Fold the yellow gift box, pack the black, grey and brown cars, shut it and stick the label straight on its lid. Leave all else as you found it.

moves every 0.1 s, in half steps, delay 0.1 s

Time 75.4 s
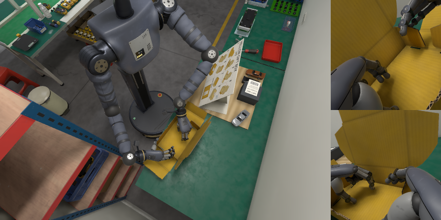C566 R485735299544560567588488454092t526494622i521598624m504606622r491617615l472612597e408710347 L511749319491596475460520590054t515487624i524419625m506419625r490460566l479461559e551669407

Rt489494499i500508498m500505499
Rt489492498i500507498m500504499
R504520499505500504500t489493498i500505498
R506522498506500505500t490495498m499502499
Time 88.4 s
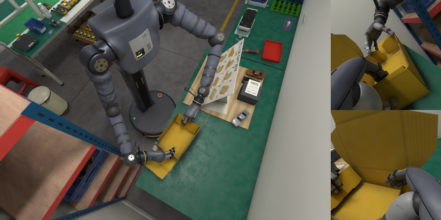C566 R487735298544560567588487454093t530490623i521598625m505598625r492605621l475580611e409710345 L519743339481592466553539575029t515475624i523432625m506431624r490456555l478459552e564670437

hold
Lt500498500r500501504
hold
L497536495r500501505
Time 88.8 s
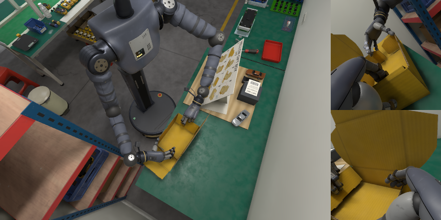C566 R487735298544560567588487454093t530490623i521598625m505598625r492605621l475580611e409710345 L518743339481592466553539575029t515476624i523431625m506431624r490457555l478459552e565670437

L495538493t500497499
L495538493
L495538493t500496499r500501506
Lt500495499r500501506
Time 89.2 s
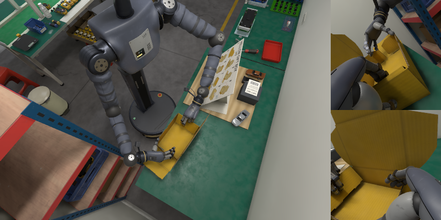C566 R487735298544560567588487454093t530490623i521598625m505598625r492605621l475580611e409710345 L518743339481592466553539575030t515476624i523431625m506431624r490457556l478459552e564670437

Lr500501506
R504518495
Rt485504501r495496501l498515496 Lt501494500
R504520495t486509502i500498500m499498500r495488501
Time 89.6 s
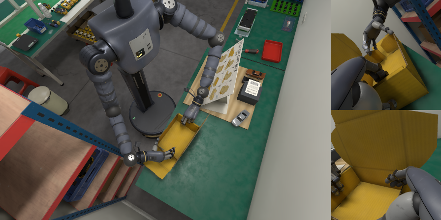C566 R487735298544560567588487454094t530490623i521598625m505598625r492605621l475579611e409710345 L518744339481592466553538575029t514476623i523432625m506432624r490457558l478459552e564671436

R505522494t486513503i500495501m499497500l498513496
Rt488515503i500494501 Lt502493499
R505524494t488511502i500497500
Rt488506501i500501500m500501500
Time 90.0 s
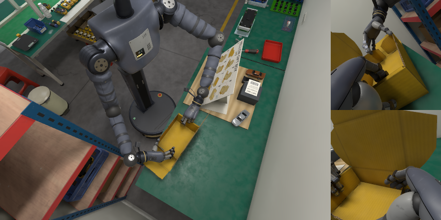C566 R487735298544560567588488453087t528493624i521595626m504596625r491598620l472592608e410710344 L518744339481592467553538576029t514475624i523432625m506432624r490457558l478459552e564671436

Rt487504501i500503500
Rt487503501i500503500
Rt487502501i500502500m500501500 Lt503493499
Rt487504501 Lr500501503
